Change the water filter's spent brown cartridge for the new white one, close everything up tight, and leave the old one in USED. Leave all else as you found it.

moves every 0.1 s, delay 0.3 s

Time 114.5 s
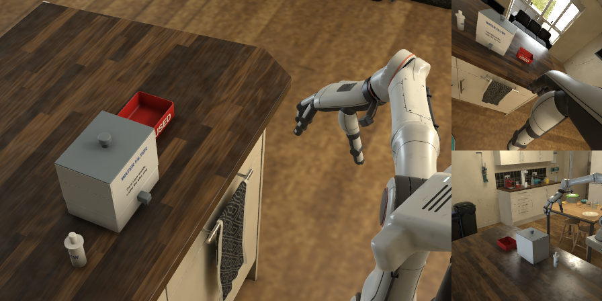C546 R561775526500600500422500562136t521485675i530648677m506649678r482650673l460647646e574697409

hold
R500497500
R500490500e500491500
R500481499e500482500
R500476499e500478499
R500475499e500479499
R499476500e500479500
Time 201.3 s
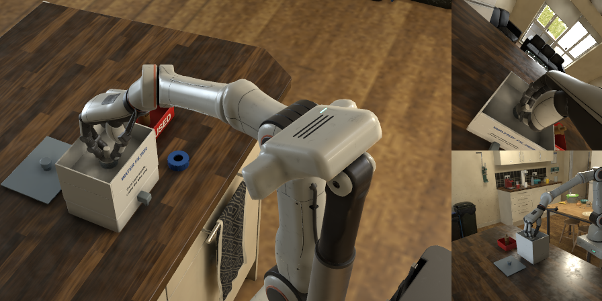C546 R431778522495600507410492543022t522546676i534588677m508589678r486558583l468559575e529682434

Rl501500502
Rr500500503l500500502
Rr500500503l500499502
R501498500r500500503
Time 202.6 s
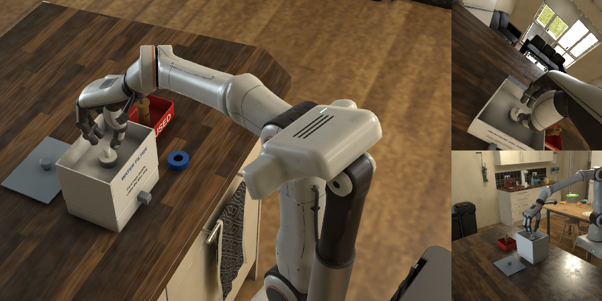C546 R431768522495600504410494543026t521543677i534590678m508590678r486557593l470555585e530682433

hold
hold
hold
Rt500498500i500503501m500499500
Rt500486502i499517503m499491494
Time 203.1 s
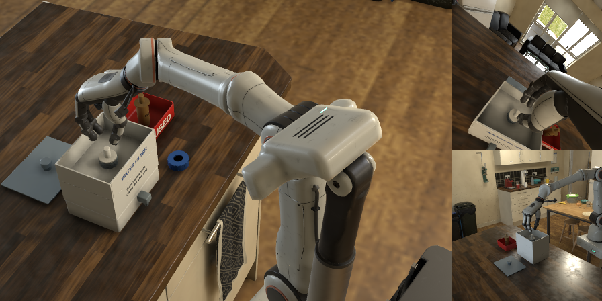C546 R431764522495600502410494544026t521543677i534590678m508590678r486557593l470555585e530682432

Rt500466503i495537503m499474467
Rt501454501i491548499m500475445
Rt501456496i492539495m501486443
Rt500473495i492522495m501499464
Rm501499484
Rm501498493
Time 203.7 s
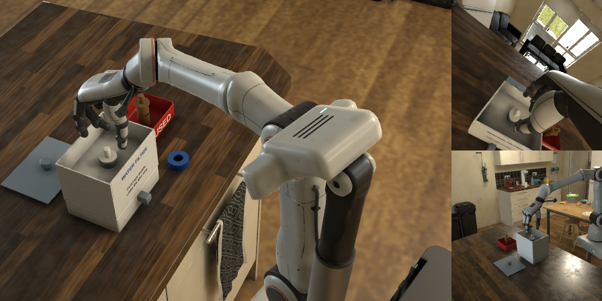C546 R431764522495600502410494544052t521520680i531617682m507570657r486557593l470555585e530682432

hold
Rm500500498
hold
hold
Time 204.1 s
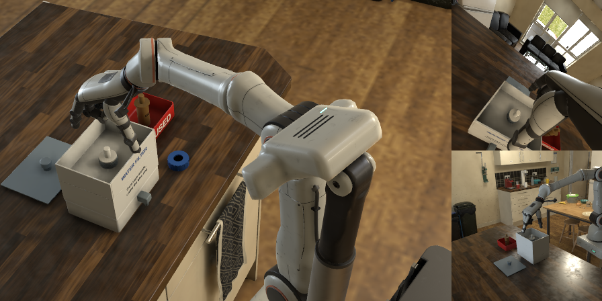C546 R431764522495600502410494544099t521485675i522648676m509562608r486557593l470555585e530682432

R509499506500499500500t500502501i499490502
R518499513500498499500t500507501i499484502
R528500520500497499500t500511501i500482502
R534500525500496499500t500513501i500487501
R538499527499495499500i500488500
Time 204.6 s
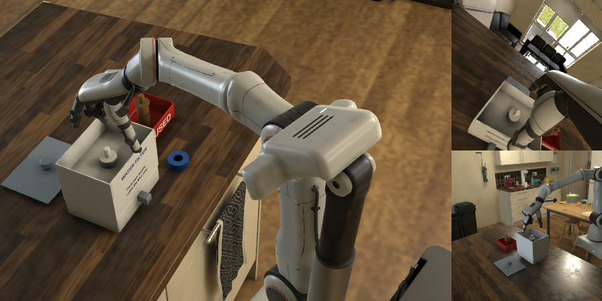C546 R432764523495600503410494543098t521485675i521646676m509562606r486557593l470555585e531682433

R540499529499495499500i500491500
R538501527499495499500t500503498i500497499
R534503524499496499500t500508499i500498500
R529510521500496498500t500510500
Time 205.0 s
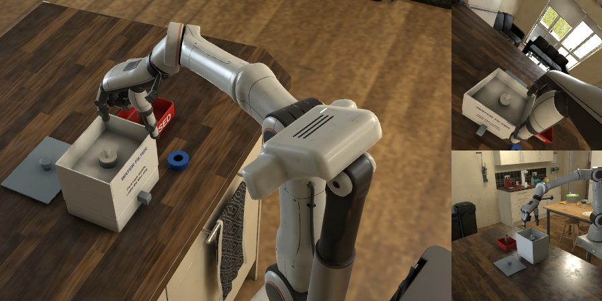C546 R443764532496600502408495538075t521498679i521628678m509562606r486557593l470555585e531682436

R525518518500496498500t500501500i500498500
R520530514500496498500t500504500i500493500m500500498r500500499l500500499
R517539511500496499500t500502500i500499500m499500500r500500501l501500500
R512545508500495499500t500504500i500501500m500499500
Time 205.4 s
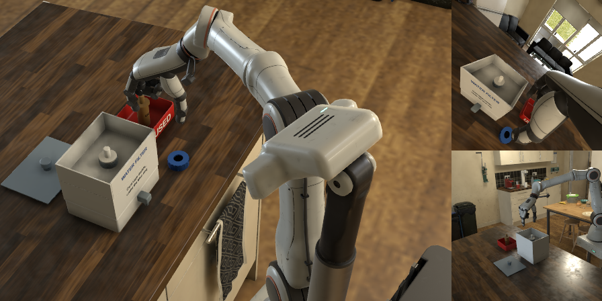C546 R460766545497600501405496531063t521507677i521621678m509562606r486557593l470555585e530684444

R508547505500495498500i500501500m500500501r500500501
R505544502500496498500t500503500i500502500
R504540500500496499500
R502530500500497500500
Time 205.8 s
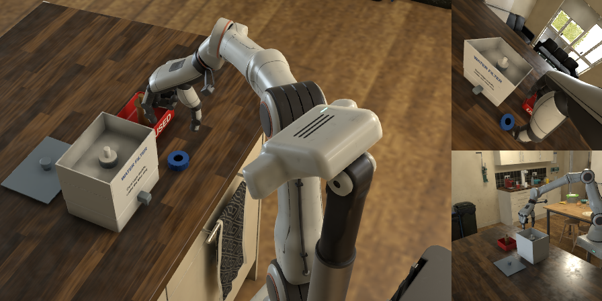C546 R467782550498600500403498524059t521510677i521618678m508562605r486557594l470555585e529687453

R501520499500498500500
R500509499501499500500
R501504499
hold
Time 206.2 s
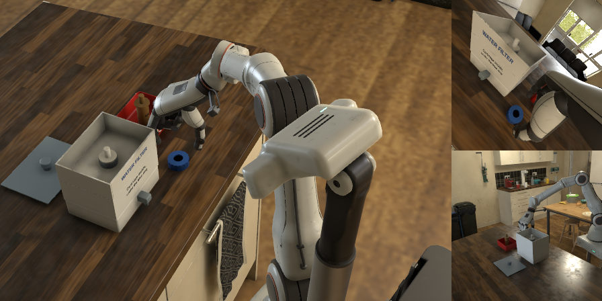C546 R469800551500600499402500518057t521512677i521620678m509562606r486557594l470555585e527690462

hold
hold
hold
hold
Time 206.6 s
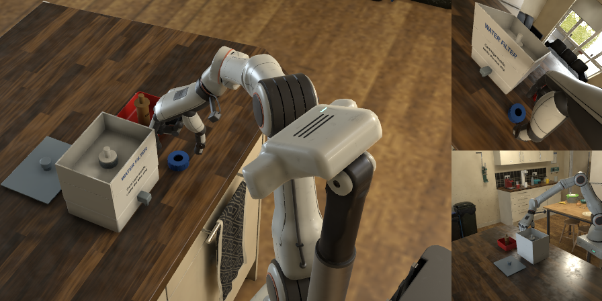C546 R469803552500600500401500517057t521513677i521620678m509562606r486557594l470555585e527691463

R499499498
hold
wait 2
R500506499t500505500i500495500
R500514499t500511500i500490500
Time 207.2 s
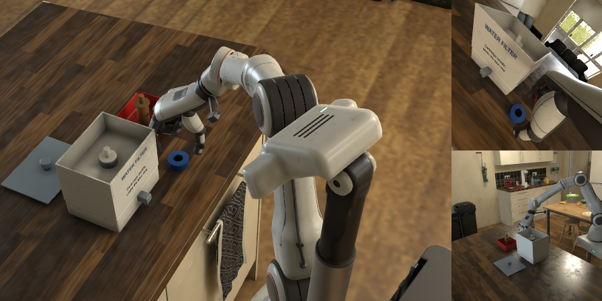C546 R468803551500600500401500517057t521513677i521620678m509562606r486557594l470555585e527691463

R500519499t500504500i500496500m500500499r500500499l500500499
R500519499i500499500m500499500r499500500l499500500
R501516499t500502500i500496500m500499500
R501512499m500500501
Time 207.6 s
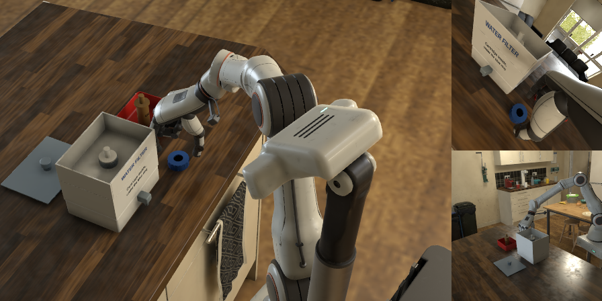C546 R468806551500600500401500517050t521517677i521615678m509562606r486557594l470555585e526692464

R501505499500500500500t500505500i500495500m500501500l501500500
Rt500505500i500495500r501500500
Ri500495500
R500499499t500504500i500494500
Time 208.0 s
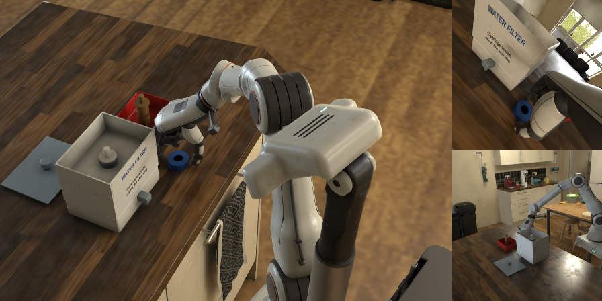C546 R468813551500600500401500517044t521521677i521610678m509561606r485557594l469555585e526693468

Rt500505500i500494500
Rt500505500i500494500
Rt500505500i500494500
Rt500503499i500496499
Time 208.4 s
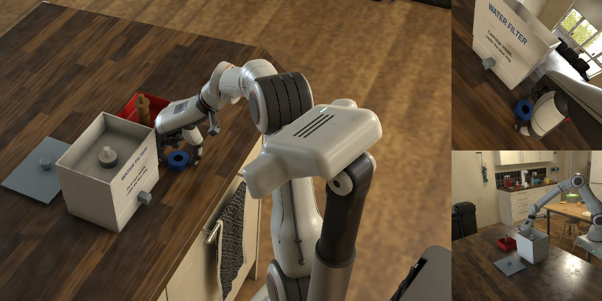C546 R468814551500600500401500517037t521525677i521605678m509562605r486557594l470555585e525694468

Rt501510498i501490498m500500497r499500497l500501497
Rt501516497i502484496m500499495r500500496l501500496
Rt501518497i502483496r500500496l501501496
Rt501518497i502482496m500500495r500500496l501501496
Rm500500495r500500496l501501496
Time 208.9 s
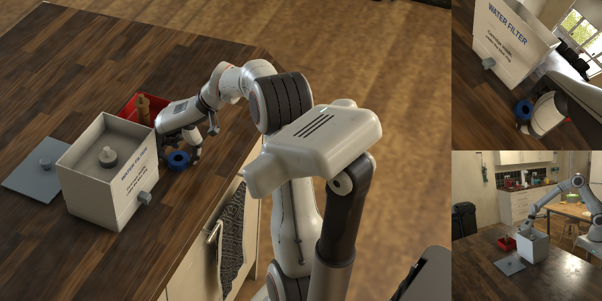C546 R468814551500600500401500517031t521529676i521601678m509562604r486557592l470556583e525694468

Rr500500496
R501497499m500500496r500501496l500501497
R501489499m500500496r500501496l500501497
R500479500500499500500
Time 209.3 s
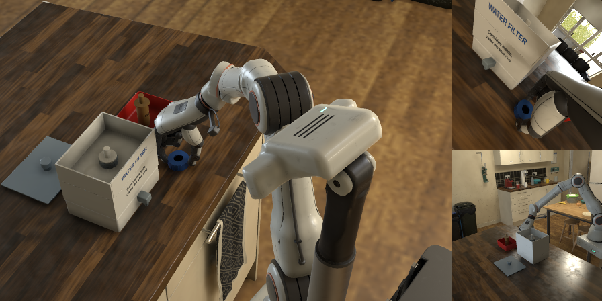C546 R468814551500600500401500517030t521529677i522600678m509562597r486557587l470557578e525694468

R500468500500494500500m500501496r499501497l500501497
R500461499500488500500
R500457499500484500500
R499456499499482500500m500502498r500502498l500501499
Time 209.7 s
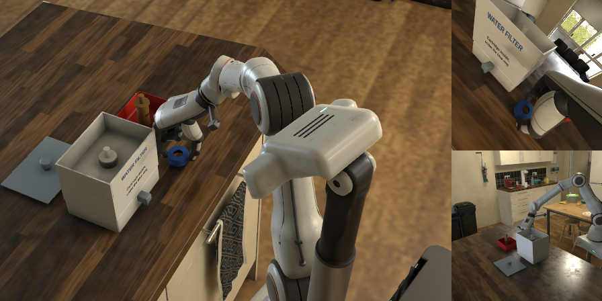C546 R468808551500600500401500515030t521529677i521600678m509562593r487558583l470558575e526693466

R498455499499482500500
R498455498499482499500
R497456497499482499500r499502499
R495457496498481500500
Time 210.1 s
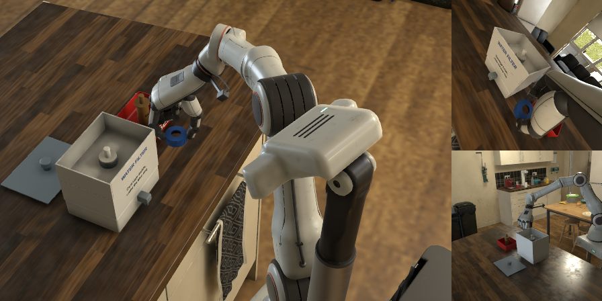C546 R468789551500600501400500491031t521529677i521600678m509564589r486559580l469559573e527692465

R493457495498481500500
R491459493499483499500
R487467490499485499500
R484477487498486500500
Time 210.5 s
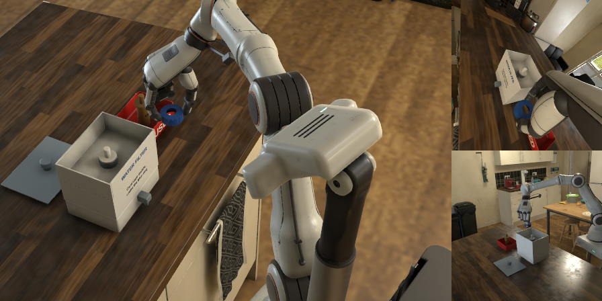C546 R466770550500600501407500464032t521529677i521600678m509564589r485561579l469560572e525693467

R478489484498486500500
R471496479499485499500
R466501475499483499500
R465501474499482500500
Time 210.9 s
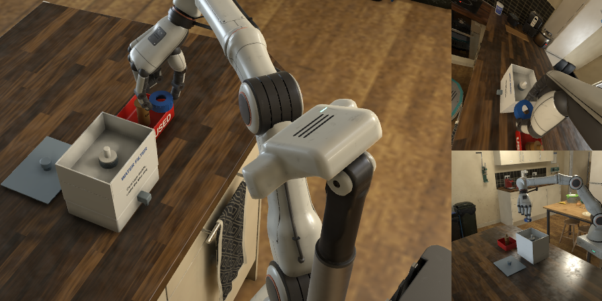C546 R460757545500600501417500444032t521529677i521600678m509564589r485561579l469560572e521696471

R465503473499482500500
R465504473500482500500
R467507475500483501500
R470510478499484501500
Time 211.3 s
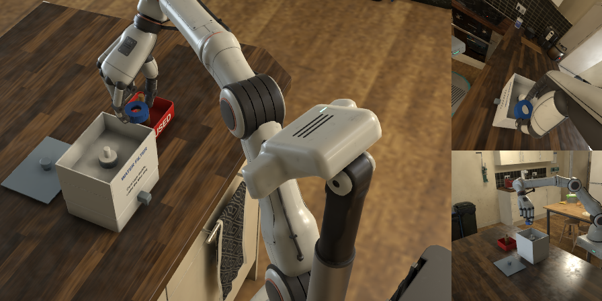C546 R446758535500600500435501424032t521529677i521600678m509564589r485561579l469560572e513700472

R480513484499487500500
R489514490499490500500
R496509496
R499503499
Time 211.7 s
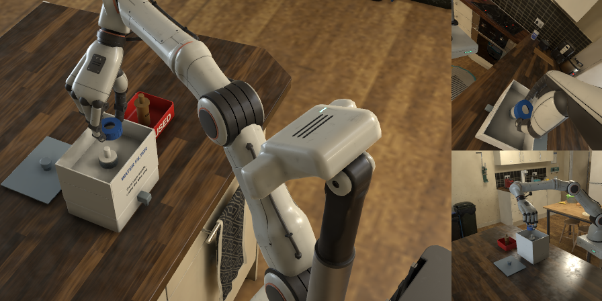C546 R432762524500600501456501410032t521529677i521600678m509564589r485561579l469560572e504704473

hold
R501499499
hold
hold
hold
